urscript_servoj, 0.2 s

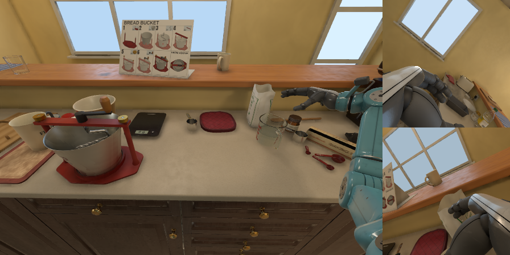R joints 30 52 50 71 81 -86 24, 469 -615 209, 56 75 -35, 81 -59 1, 96, tips 15 -19 119, 21 112 121, 4 113 122. L joints 70 77 -30 133 22 -97 149, 508 443 380, 99 -1 -15, 0 -100 1, 50, tips 15 -14 124, 24 -79 125, 6 -79 125. Torso joints 281. Base. Head -27 35. Camera 157 -40 454, 74 -37 -57, -45 -89 0
servoj([0.5156, 0.9035, 0.8794, 1.2436, 1.4115, -1.4985, 0.4269]) # right
rq_move(0) # right
set_thumb([0.015, -0.019, 0.119]) # right
set_index([0.021, 0.112, 0.121]) # right
set_middle([0.004, 0.113, 0.122]) # right
servoj([1.2163, 1.3375, -0.5320, 2.3235, 0.3840, -1.6939, 2.5974]) # left
rq_move(123) # left
set_thumb([0.015, -0.014, 0.124]) # left
set_index([0.024, -0.079, 0.125]) # left
set_middle([0.006, -0.079, 0.125]) # left
set_torso([0.281])
set_base([0.000, 0.000, 0.0000])
set_head([-0.4680, 0.6029])

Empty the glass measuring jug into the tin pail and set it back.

servoj([0.5886, 0.9773, 0.8077, 1.0227, 1.4636, -1.5477, 0.2616]) # right
servoj([1.2163, 1.3369, -0.5325, 2.3233, 0.3832, -1.6952, 2.5973]) # left
rq_move(122) # left
set_thumb([0.015, -0.015, 0.124]) # left
set_base([0.000, 0.000, -0.0002])
set_head([-0.4655, 0.6039])
